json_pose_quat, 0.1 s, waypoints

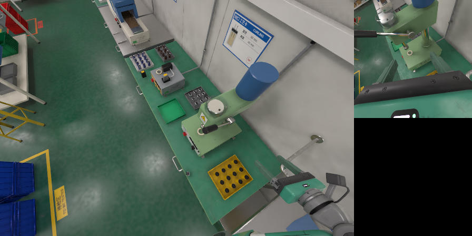R 122 -344 538, 78 -20 -60, -31 -95 -8, 86. Base. Camera 253 -29 999, 37 -20 -91, -48 -88 0
{"arm": {"position": [0.122, -0.344, 0.538], "rotation": [0.034, 0.880, -0.156, 0.448], "gripper": 0.086}, "base": [0.000, 0.000, 0.000]}

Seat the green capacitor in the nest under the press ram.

{"arm": {"position": [0.134, -0.330, 0.492], "rotation": [0.035, 0.882, -0.162, 0.441], "gripper": 0.081}, "base": [-0.001, 0.000, 0.000]}
